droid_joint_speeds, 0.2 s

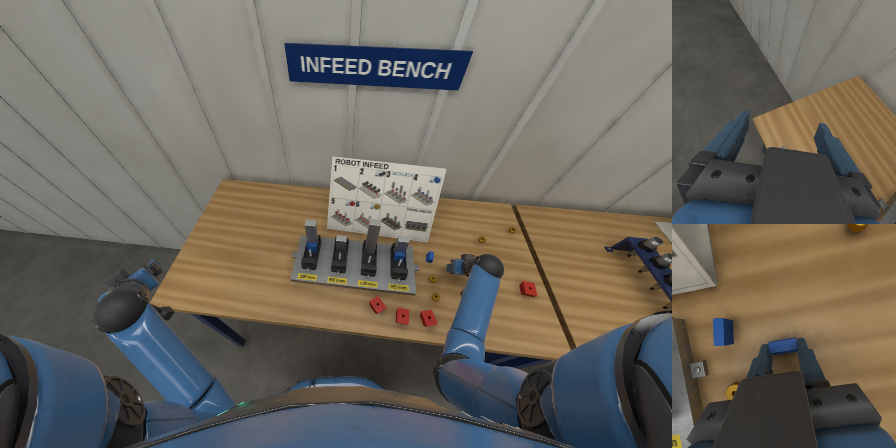R joints 34 8 86 11 -70 -25, 513 -457 25, 43 -8 -90, -18 -98 0, 38. L joints 43 -10 138 0 -75 4, 392 507 265, 58 55 -60, 71 -70 5, 94. Torso joints 783. Base. Camera 105 -2 851, 61 -2 -80, -3 -100 0

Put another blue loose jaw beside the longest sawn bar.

[0.00, -0.01, 0.09, -0.01, -0.08, 0.02, 1.00, 0.01, 0.00, 0.00, 0.01, 0.00, -0.01, 0.00, 0.000, 0.000, 0.000, 0.00]
